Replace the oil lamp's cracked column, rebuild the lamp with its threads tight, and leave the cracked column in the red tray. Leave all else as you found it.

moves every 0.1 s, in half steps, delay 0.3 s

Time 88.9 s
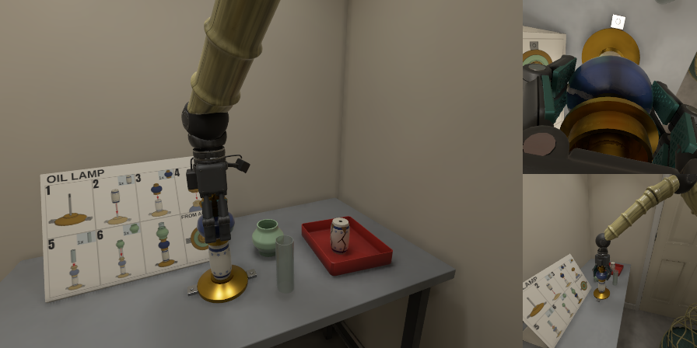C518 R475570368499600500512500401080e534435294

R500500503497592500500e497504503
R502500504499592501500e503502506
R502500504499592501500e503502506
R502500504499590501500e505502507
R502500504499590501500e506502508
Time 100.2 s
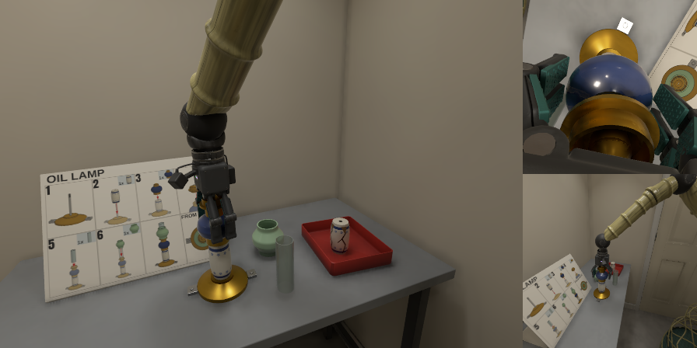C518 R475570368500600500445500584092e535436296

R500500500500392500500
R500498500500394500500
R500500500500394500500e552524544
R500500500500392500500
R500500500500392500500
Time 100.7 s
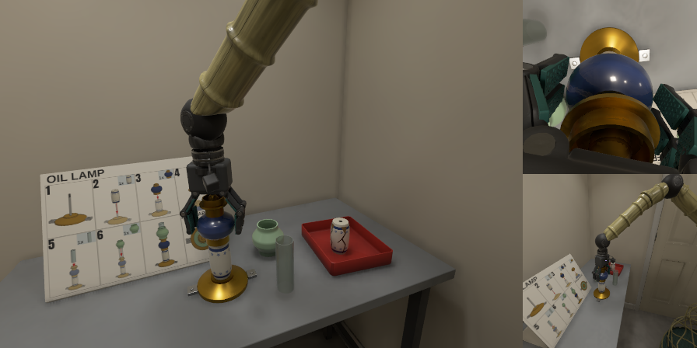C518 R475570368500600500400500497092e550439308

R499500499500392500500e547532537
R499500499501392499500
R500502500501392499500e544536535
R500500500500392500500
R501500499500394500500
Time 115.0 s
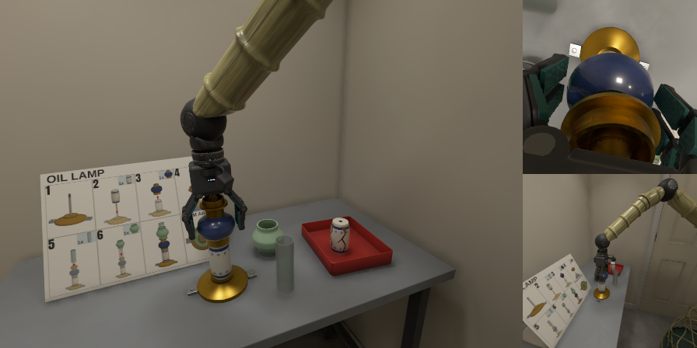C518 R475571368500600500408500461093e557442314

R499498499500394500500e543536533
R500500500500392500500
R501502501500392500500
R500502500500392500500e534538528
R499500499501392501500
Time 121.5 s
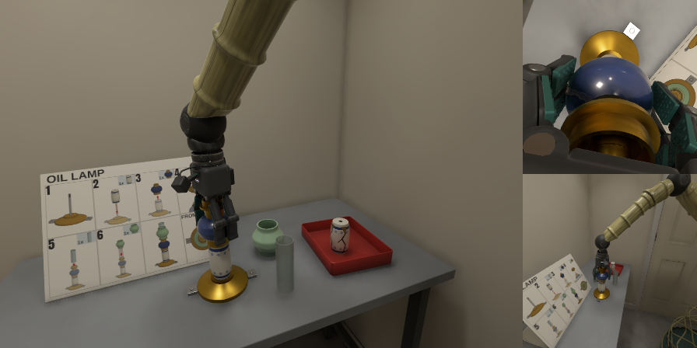C518 R475572367500600499440501580081e540437301

R500494500500498500500
R500480500500494500500
R501460499500494500500
R501436499
R501418499
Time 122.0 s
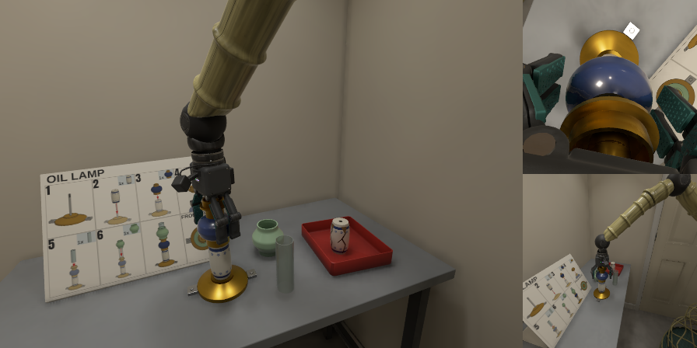C518 R475571368500600499439501579099e540437301

R499414499
R507422498500500500471e526462478
R525438496e535462483
R551458495e543460485
R579482490500500500500e555460487
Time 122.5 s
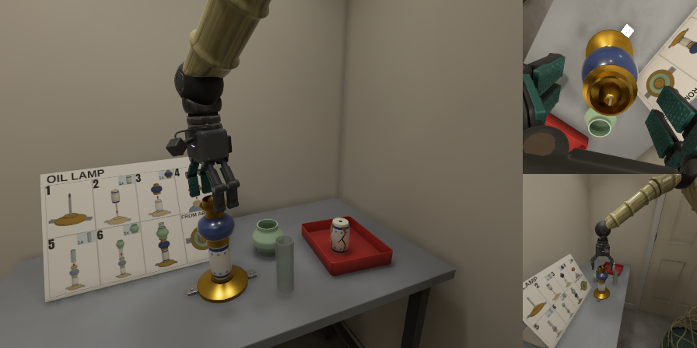C518 R475552367500600499437500578099e545429295

R598506487e562462494
R604528486e561472501
R597544488e549486509
R583562492e533502517
R563568493501500499500e520512523
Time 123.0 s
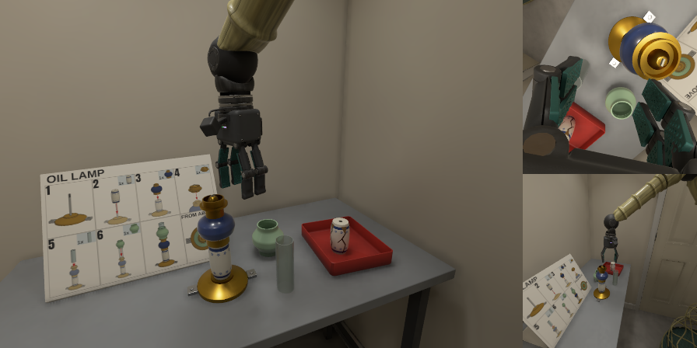C518 R494546365499600500437500578070e557418292

R541566494
R522556496
R508540500
R503524500
R501510499
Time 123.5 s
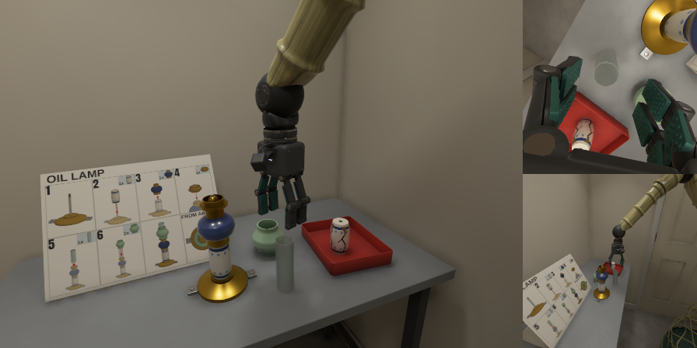C518 R512563363500600500437500578070e566418296

hold
hold
hold
R499510499
R499524499
R499542501
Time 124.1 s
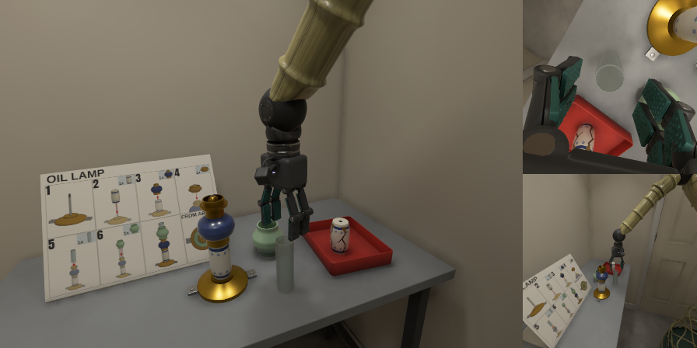C518 R512567363500600500437500578070e564421298

R499554501
R500556500
R499550499500500500500
R499536499
R500522500e498514511
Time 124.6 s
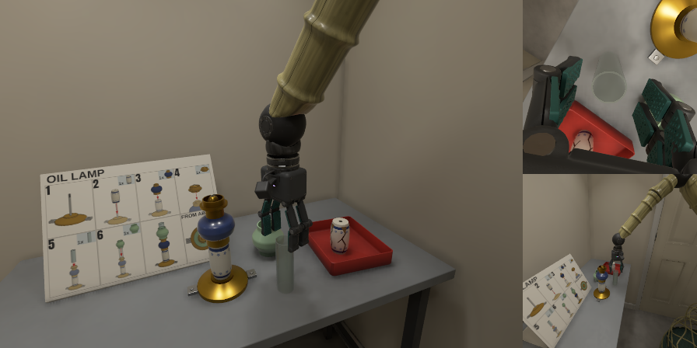C518 R512576363500600500437500578070e561425302

R501510499e503508508
hold
hold
R497498500500500500463
hold
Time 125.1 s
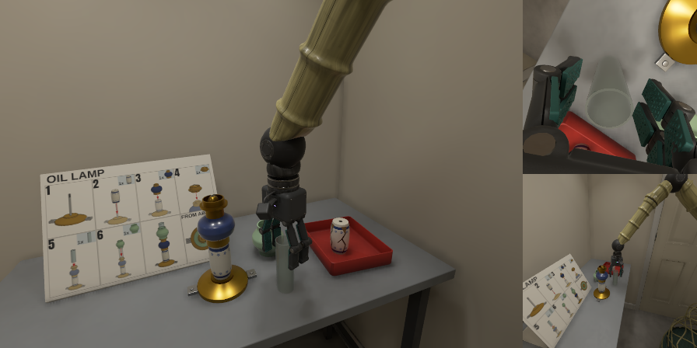C518 R512585363500600500437500578070e559431306

R500500500
hold
hold
hold
R500498500500500500494
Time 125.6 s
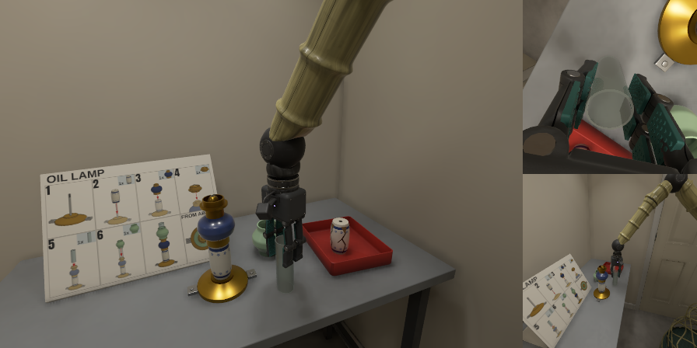C518 R512584363500600500437500578037e559431306

hold
hold
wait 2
R500486500
R500470500
R497444497
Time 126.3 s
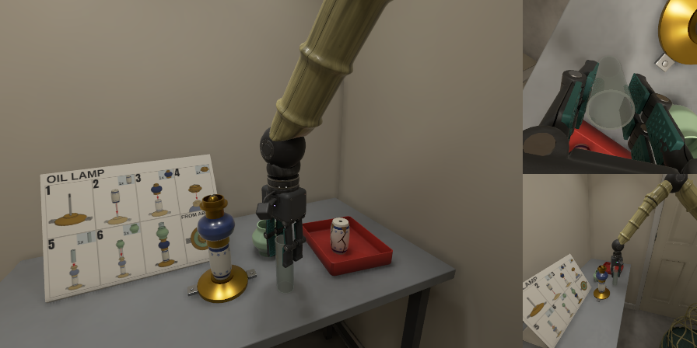C518 R512584363500600500437500578037e559431306

R493422499
R485402502e521454462
R476396503e519456461
R468394503e512460463
R459396503e505466464
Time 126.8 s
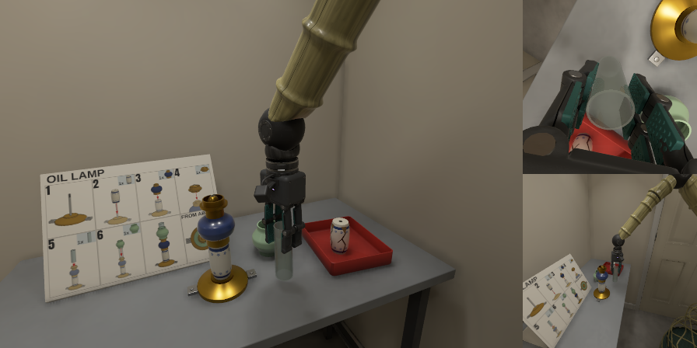C518 R511573363500600500437500578037e562424301

R454398507e498474466
R448402507e494480471
R442406507e486486477
R437410507e481492480
R432422506e472500486
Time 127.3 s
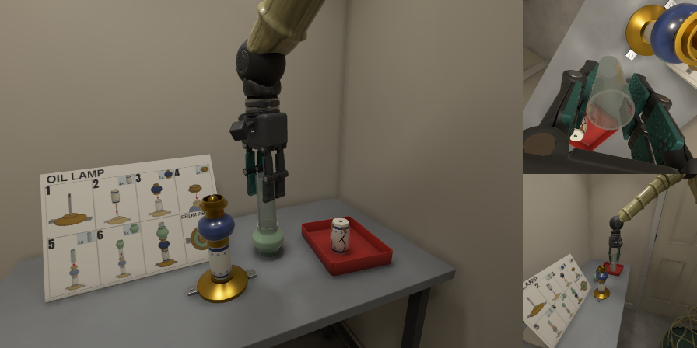C518 R502545364500600500437500578037e564414290

R431432508e467508492
R434454510e466514499
R444480508e466520504
R459510506e471520509
R475532504e478520512
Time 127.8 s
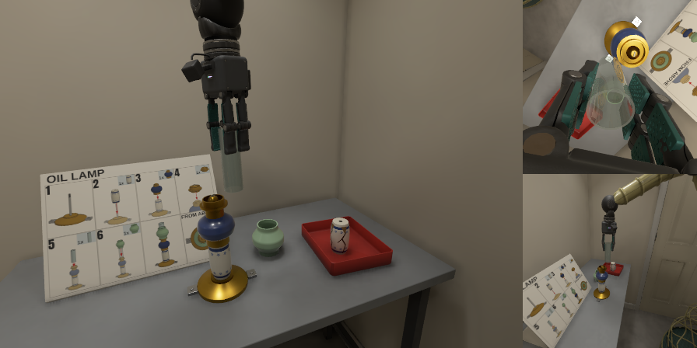C518 R485522366500600500437500578037e558412285

R487536502e485516511
R494526500e493510507
R500512497
R501504499
hold
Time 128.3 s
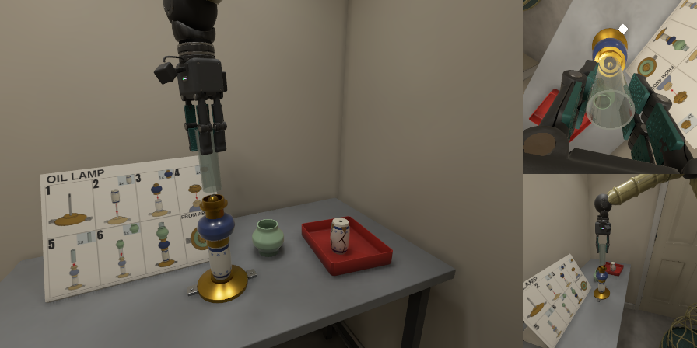C518 R475525368500600500437500578037e551418288

hold
hold
R500502500
R499506501
R499510501
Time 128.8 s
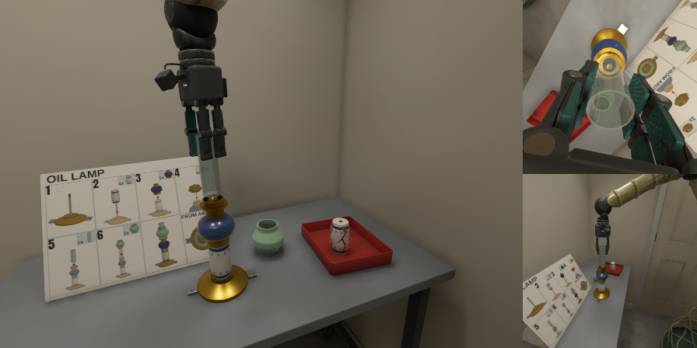C518 R475527368500600500437500578037e551418288

R499510499
R500506497
R500504500
R500504500
R500506500
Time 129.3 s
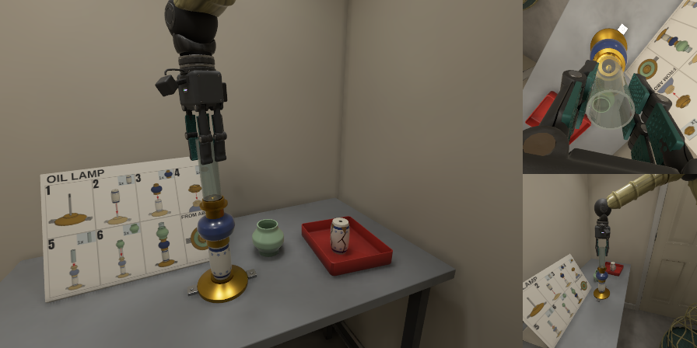C518 R475529368500600500437500578037e550419289

R500506500
R500506500
R500508500
R499508499
R499508499
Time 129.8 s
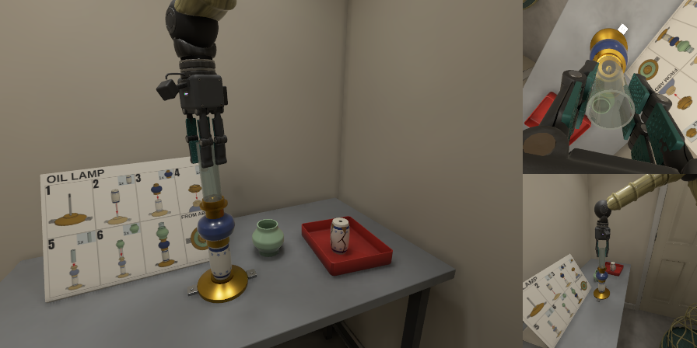C518 R475531368500600500437500578037e550420289

R500506500
R500504500
R500500500
hold
hold
hold
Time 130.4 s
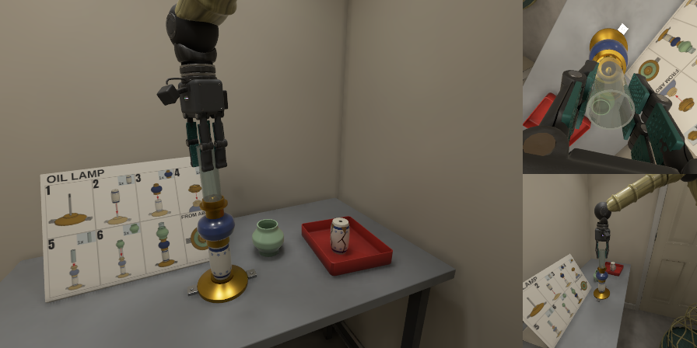C518 R475532368500600500437500578037e549420290

hold
hold
R500500500500500500526
hold
hold
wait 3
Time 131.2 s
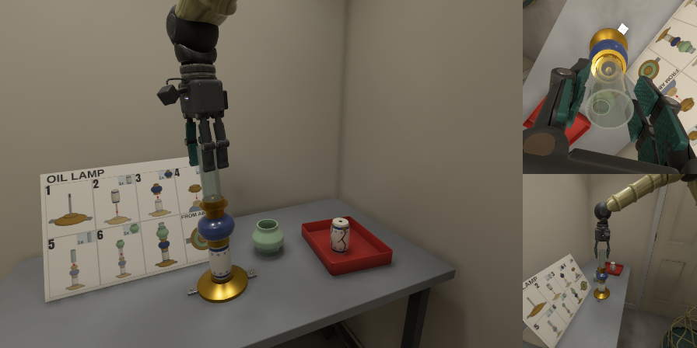C518 R475532368500600500437500578062e549420290

R499492499
R500480497
R500460497500500500540
R500434500500500500540
R503416503500500500540
R509410508500500500524
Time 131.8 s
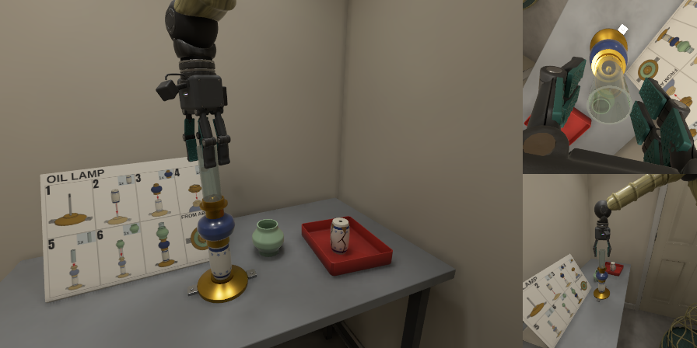C518 R475530368500600500437500578063e550420289

R519424520
R531454534e526496513
R542490546e527506527
R551526557e526518537
R554556560e522526544
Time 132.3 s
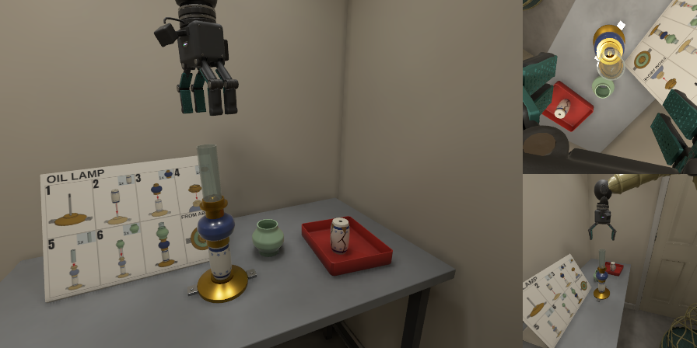C518 R478509371500600500437500578110e554414285

R552576556e518532546
R546586550501500499500e514536547
R540592542
R536598538
R531602534
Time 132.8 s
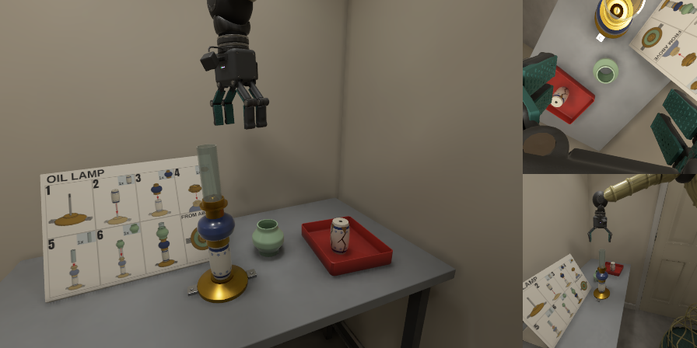C518 R491521386500600499437500578110e560419295

R527604530
R524606524e499548543
R518604519e499550540
R512602514
R509592508
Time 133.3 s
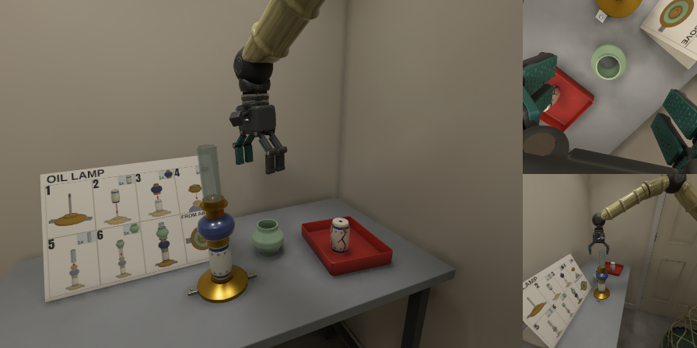C518 R501548395500600499437501578110e561431307

R504576504
R503558503
R501538501
R500520500
R499508499
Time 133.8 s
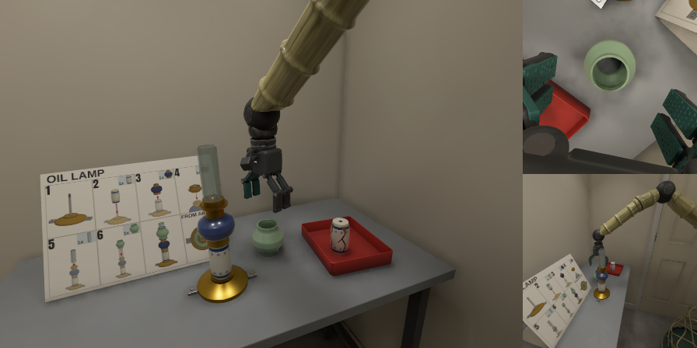C518 R503573398500600500437501578110e559444316

hold
hold
R500510500
R500526500
R500550500
R500566500e495538520
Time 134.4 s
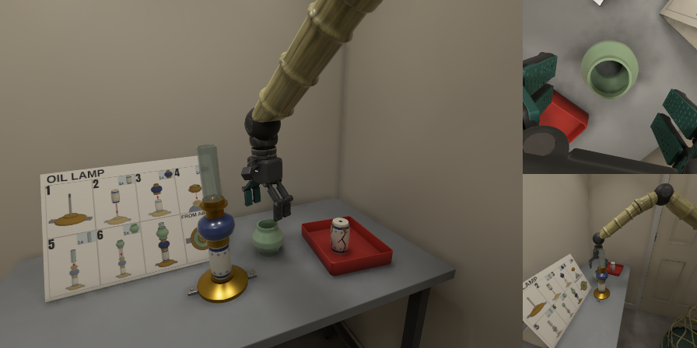C518 R503577398500600500437500578110e558447317

R500568500
R500556500
R500540497
R500526497
R500512500
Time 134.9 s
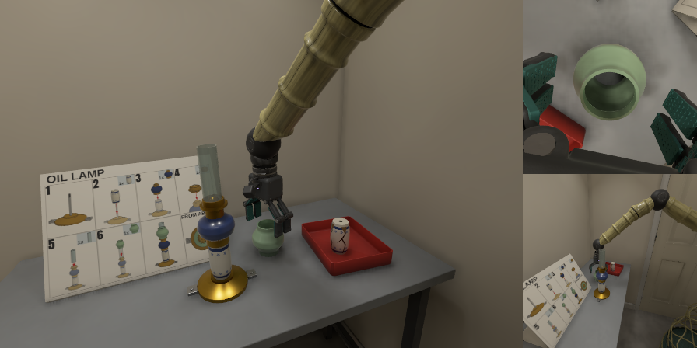C518 R503590398500600500437500578110e556455321

hold
hold
R500500500500500500474
R500500500
hold
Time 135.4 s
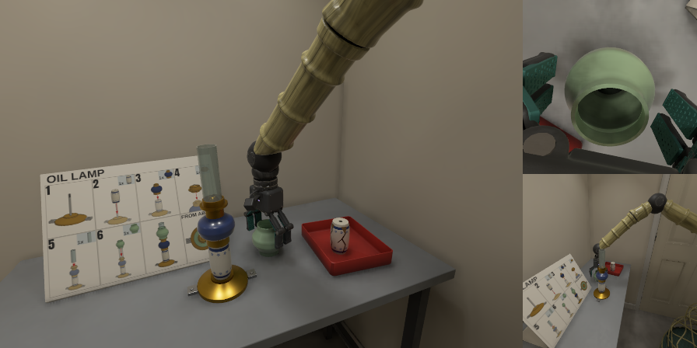C518 R503597398500600500437500578110e555459323

hold
hold
R500500500500500500493
R500500500500500500504
hold
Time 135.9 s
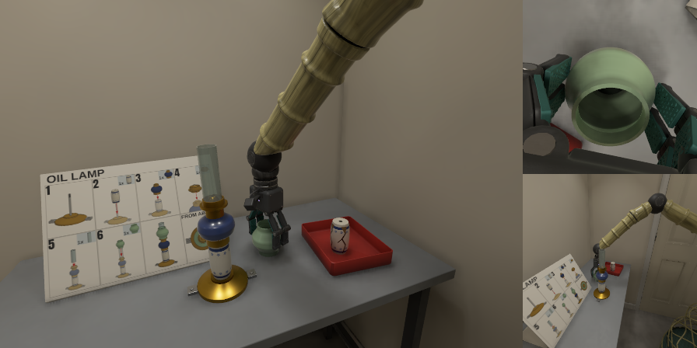C518 R504597398500600500437500578088e555460323

hold
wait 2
R500486500
R499470499
R499444499
R498424496
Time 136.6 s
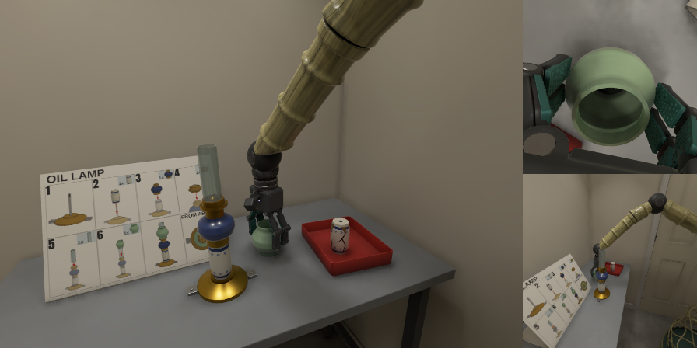C518 R504597398500600500437500578088e555460323

R497406494e519446476
R495396493e521442473
R493392493
R490390491
R488394486
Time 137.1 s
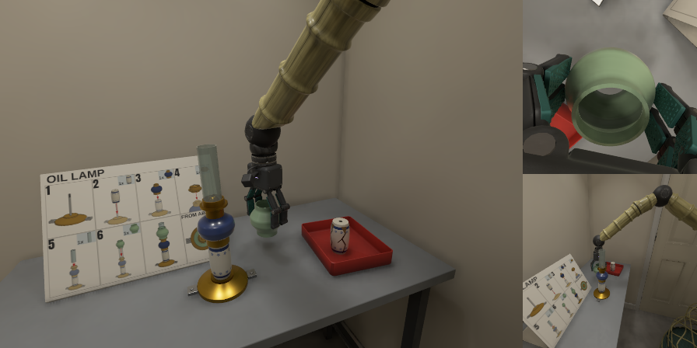C518 R503578397500600500437500578088e558449318

R487394485
R483394480e511450464
R480396477e511454464
R478398474e505456462
R475400472e501460460
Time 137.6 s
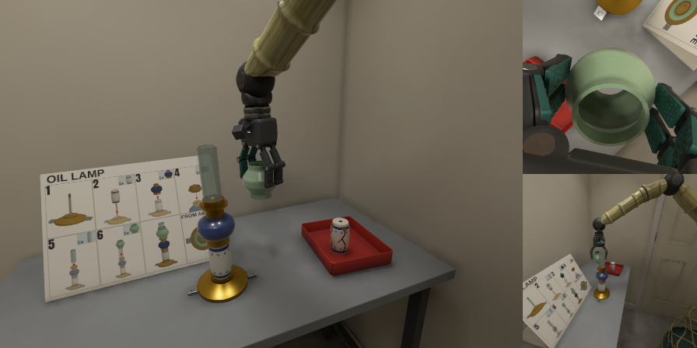C518 R500550394500600500437500578088e560434309

R470402467e497460459
R466404463e495464458
R460406458
R457414453
R452426449
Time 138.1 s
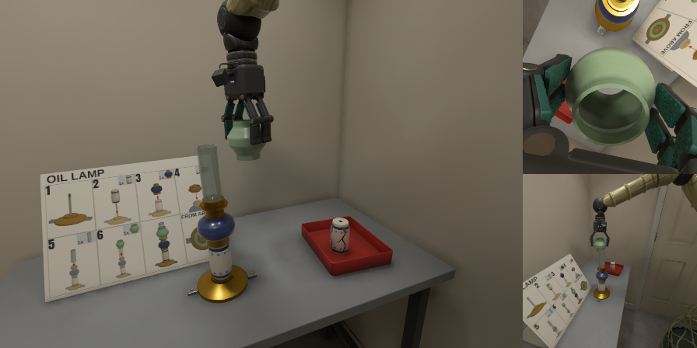C518 R493523387500600500437500578088e562422298

R451442447
R455468451
R460494458
R470522470e488500492
R482538481
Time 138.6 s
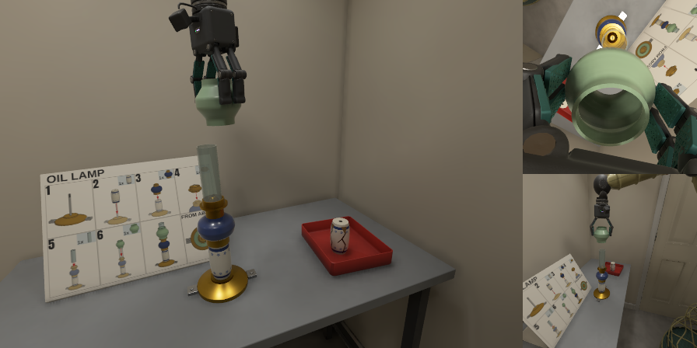C518 R481503374500600500437500578088e557414286

R494538492
R497526497
R501512499
R501502499
hold
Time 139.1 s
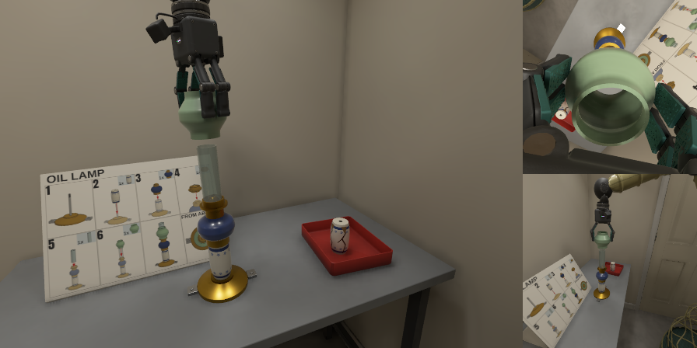C518 R475510368500600500437500578088e553414283

hold
R499512501
R500528503
R501550501
R500566500
R500576500
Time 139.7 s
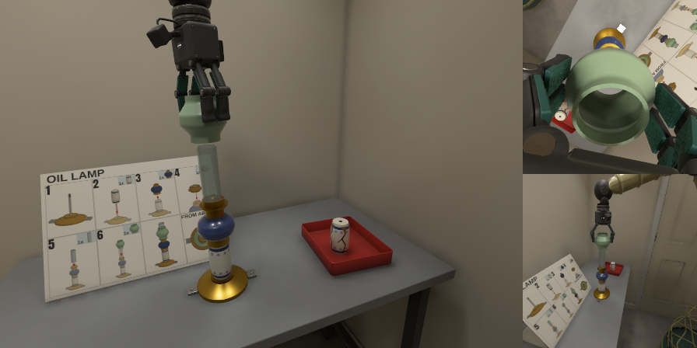C518 R475511368500600500437500578088e553414284

R500578500e491522522
R500572500
R500562500
R499542499
R500526497501500501500
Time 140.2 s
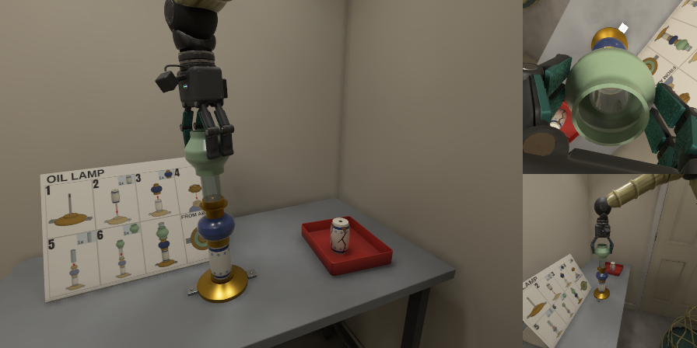C518 R475529368500600500437500578088e550419288

R501510499
R501502499
hold
hold
hold
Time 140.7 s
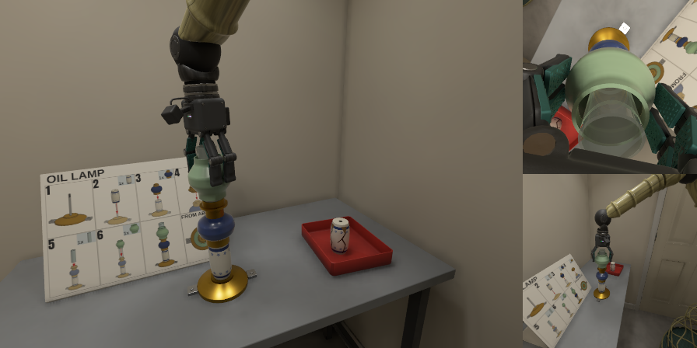C518 R475540368500600500437500578088e547423291

R500502500
R500506500
R499510499
R499510499
R500508500
R500508500
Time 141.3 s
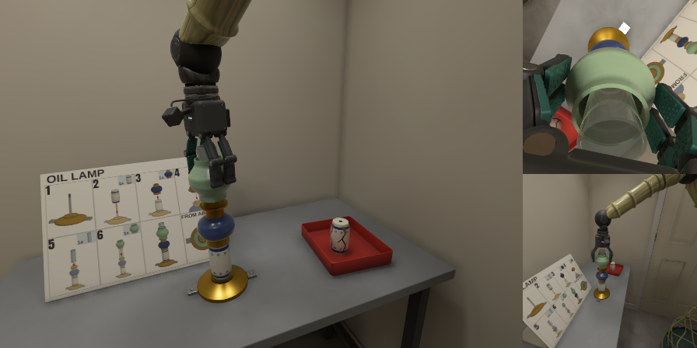C518 R475541368500600500437500578088e547423291

R500508500
R500508500
R500508500
R500508500
R500498500
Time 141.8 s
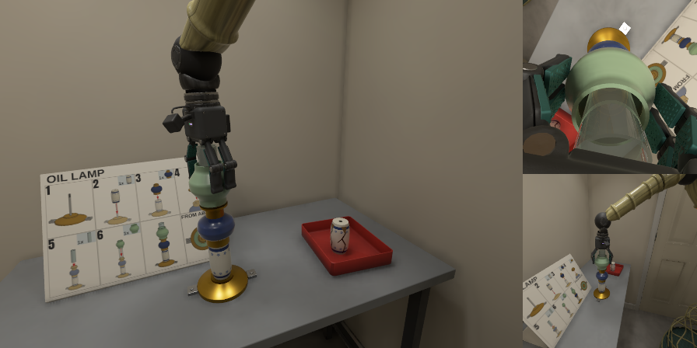C518 R475544368500600500437500578088e546424292

hold
hold
hold
hold
hold
R500500500500500500518
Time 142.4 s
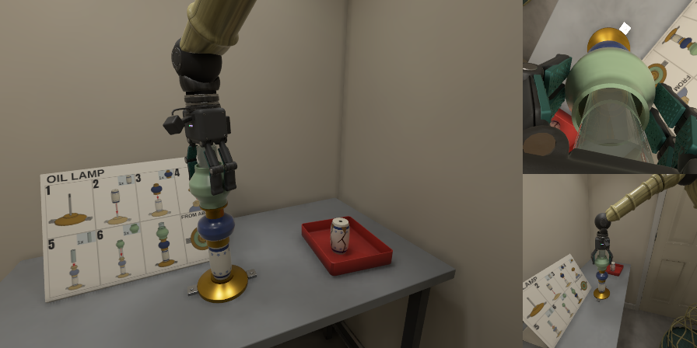C518 R475545368500600500437500578088e546424292

hold
hold
hold
hold
R500490497
R500478497
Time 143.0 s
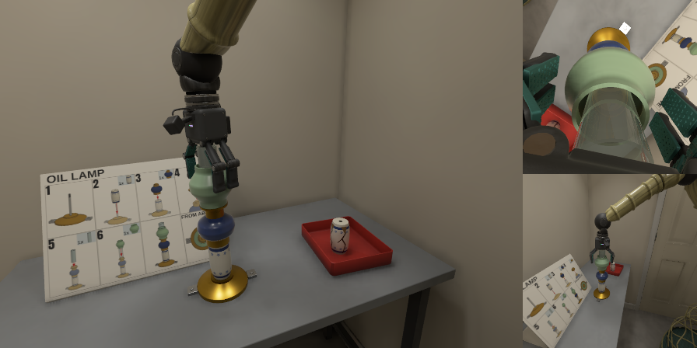C518 R475545368500600500437500578106e546425292

R500458500
R500440500
R500422500
R500408497500500500505
R504404490e524466473
R509408478e528462469
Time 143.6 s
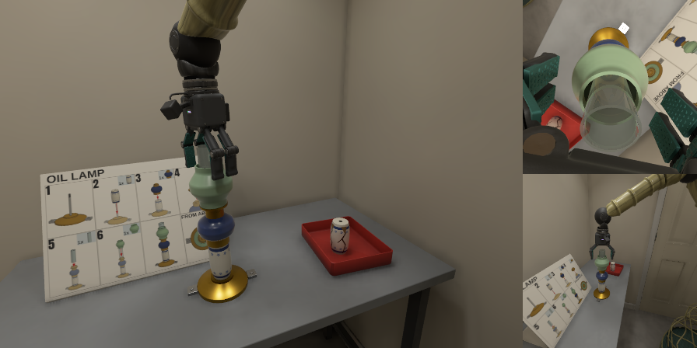C518 R475536368500600500437500578106e548421290

R518416459e532454456
R524430441499500499500e536448446
R529450429
R530470428
R527492438
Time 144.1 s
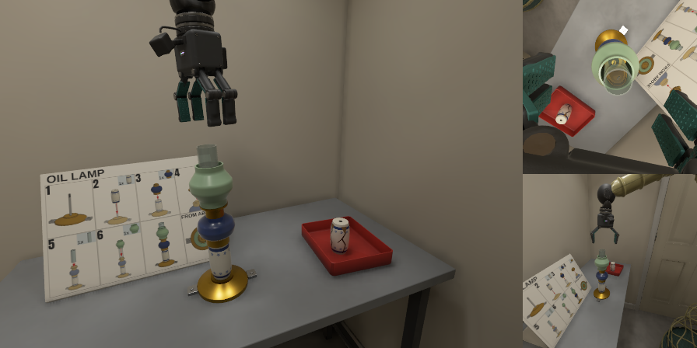C518 R477512364500600501437499578111e554411280

R519508452
R511518470
R505520486
R501512496
hold
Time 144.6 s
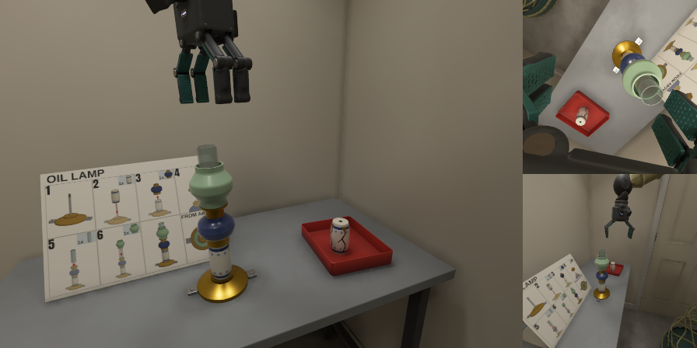C518 R484506347500600501437499578111e562400267

hold
hold
hold
hold
hold
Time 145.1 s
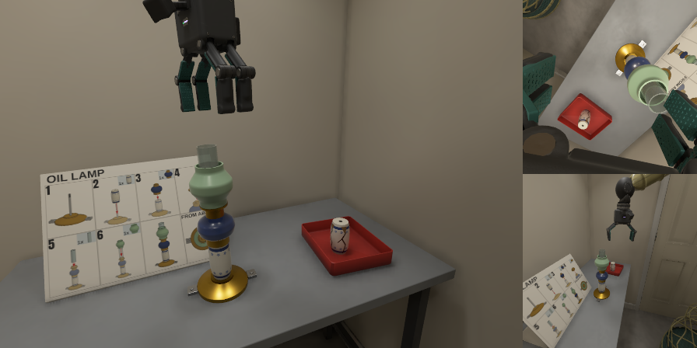C518 R485508345500600500437500578111e562400266

hold
hold
hold
hold
hold
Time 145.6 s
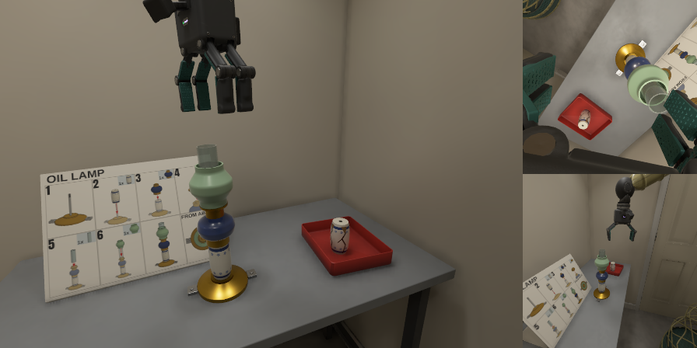C518 R485508345500600500437500578111e562400266

done
